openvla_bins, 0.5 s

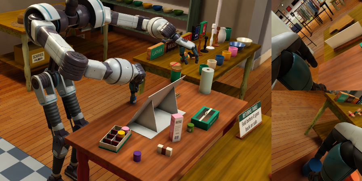R -14 35 2149, -5 88 48, 9 -47 88, 18, tips 22 31 153, 23 84 155, 9 54 87. L 359 -188 2204, 28 88 39, -86 5 51, 29, tips 21 -24 153, 22 -92 155, 9 -54 93. Base. Camera 1039, 6 -89 -44

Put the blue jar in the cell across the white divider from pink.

129 100 108 125 172 150 6 128 128 128 128 127 127 128 128 123 128 128 128 128 128 128 62 128 128 128 128 128 128 128 128 128 128 128 128
